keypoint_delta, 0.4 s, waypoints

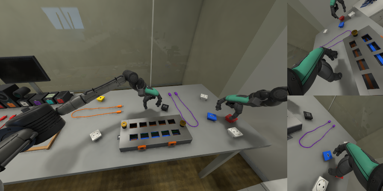R 426 389 348, 1 100 0, -29 0 96, 54, tips 15 12 125, 24 81 126, 6 81 126, -10 40 66, -21 39 60. L 42 383 400, 0 100 -1, -94 0 -34, 55, tips 15 -12 124, 24 -82 125, 6 -82 125, -10 -40 66, -21 -39 59. Base. Head 5 29. Camera 1280, -1 61 79, 100 1 0

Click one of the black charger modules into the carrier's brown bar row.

R584520515511500506489500498t500500500i500500500m500500500r500500501l499501499 L580515554529500459471500545t500500500i500500500m500500500r500500500l500500500 B500500500
